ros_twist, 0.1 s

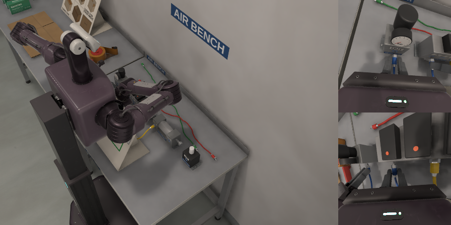R 327 227 53, 28 48 -83, 0 -87 -50, 16. L 329 362 54, 63 -14 -77, 0 -98 17, 16. Base. Camera -245 -933 1513, 38 50 -78, 80 -60 1

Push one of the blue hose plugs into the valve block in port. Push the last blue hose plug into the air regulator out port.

right_twist: {linear: {x: 0.026, y: -0.004, z: 0.001}, angular: {x: 0.00, y: 0.00, z: 0.00}}
right_gripper: {position: 0.000}
left_twist: {linear: {x: 0.024, y: 0.003, z: 0.001}, angular: {x: 0.00, y: 0.00, z: 0.00}}
left_gripper: {position: 0.000}
cmd_vel: {linear: {x: 0.000, y: 0.000}, angular: {z: 0.00}}
